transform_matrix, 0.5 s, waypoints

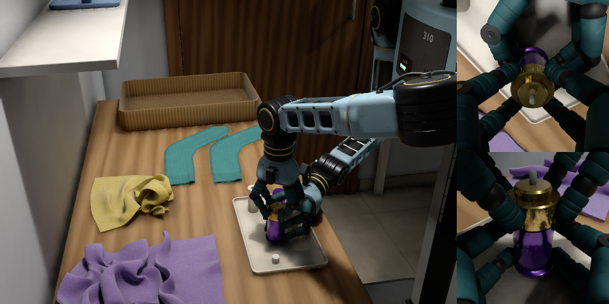R 460 131 817, 75 63 -18, 64 -76 0, 31, tips 19 -24 130, 19 24 131, -19 24 131, -19 -24 131. L 464 134 862, 0 0 -100, -82 57 0, 21, tips 19 18 131, 19 -19 131, -19 -17 131, -19 17 131. Base. Camera 676 950 1466, -12 -87 -48, -99 15 -3
right matrix: 0.135 0.644 0.753 0.460 0.114 -0.765 0.634 0.131 0.984 0.000 -0.177 0.817; gripper: 0.031; thumb: 0.019 -0.024 0.130; index: 0.019 0.024 0.131; middle: -0.019 0.024 0.131; ring: -0.019 -0.024 0.131
left matrix: -0.575 -0.818 0.001 0.464 -0.818 0.575 0.002 0.134 -0.002 0.000 -1.000 0.862; gripper: 0.021; thumb: 0.019 0.018 0.131; index: 0.019 -0.019 0.131; middle: -0.019 -0.017 0.131; ring: -0.019 0.017 0.131
base: 0.000 0.000 0.000

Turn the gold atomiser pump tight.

right matrix: 0.133 0.645 0.753 0.460 0.115 -0.764 0.635 0.132 0.984 0.002 -0.175 0.817; gripper: 0.017; thumb: 0.019 -0.015 0.128; index: 0.019 0.007 0.126; middle: -0.019 0.007 0.126; ring: -0.019 -0.007 0.126
left matrix: -0.683 -0.730 -0.002 0.464 -0.730 0.683 0.002 0.134 0.000 0.003 -1.000 0.864; gripper: 0.007; thumb: 0.018 0.018 0.131; index: 0.019 -0.018 0.131; middle: -0.019 -0.016 0.131; ring: -0.019 0.016 0.131
